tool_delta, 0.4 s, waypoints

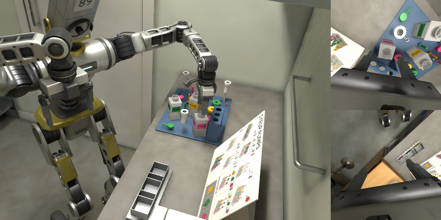R -237 516 650, 0 100 0, 75 0 67, 110. L 195 753 1032, -1 100 0, -11 0 99, 69. Base. Camera 920, 3 60 80, 100 -5 0

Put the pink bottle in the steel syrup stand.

R500500500 L495503506500499497500 B500500500
